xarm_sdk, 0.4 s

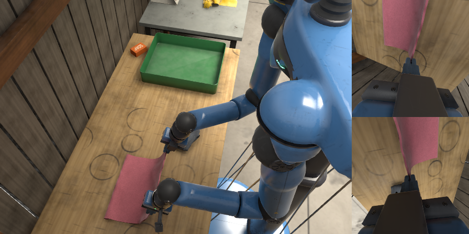R 394 -20 143, 33 0 -94, 94 0 33, 4. L 395 241 144, 33 0 -94, -94 0 -33, 3. Base. Camera 223 586 1222, 13 -58 -81, -98 -21 0
right.set_servo_cartesian([393.7, -20.1, 143.4, 160.8, 0.1, 89.7])
right.set_gripper_position(33)
left.set_servo_cartesian([395.1, 240.6, 143.6, -160.8, -0.2, -90.0])
left.set_gripper_position(24)
base.move(0.0, 0.0, 0.0)

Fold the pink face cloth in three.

right.set_servo_cartesian([318.2, -18.8, 85.4, 171.6, -0.2, 89.7])
right.set_gripper_position(54)
left.set_servo_cartesian([318.8, 240.6, 85.6, -171.7, 0.2, -90.0])
left.set_gripper_position(0)
